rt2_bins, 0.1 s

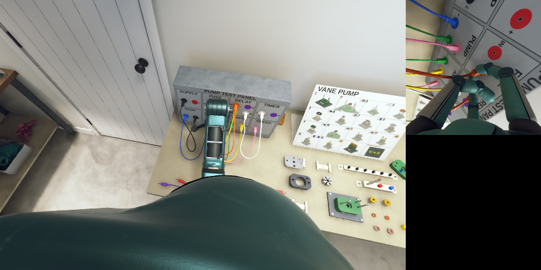R 576 108 1045, 78 9 -62, 61 7 79, 20, tips 0 29 105, 12 7 149, -10 6 148. Base. Head 18 61. Camera 90 21 1713, 47 15 -87, 32 -95 0

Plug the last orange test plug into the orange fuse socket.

0 130 128 128 128 128 128 246 128 128 128 128 128 128 128 128 128 128 128 128 128 128
